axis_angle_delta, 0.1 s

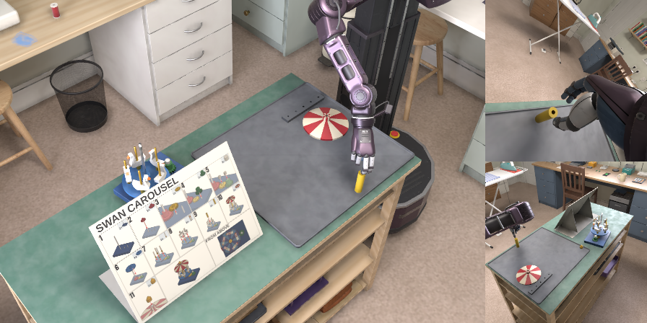R 399 -539 920, 0 0 -100, 85 -52 0, 35, tips 12 15 104, 20 63 105, 5 63 105, -8 34 56, -18 33 50. Base. Camera 1179 -1463 2197, -57 37 -74, 55 84 0

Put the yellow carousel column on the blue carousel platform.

position: 0.0 0.0 -1.1; gripper: 3.5; thumb: 0.0 0.0 0.0; index: 0.0 0.0 0.1; middle: 0.0 0.0 0.0; ring: 0.0 0.0 0.1; little: 0.0 0.0 0.0
base: 0.0 0.0 0.0
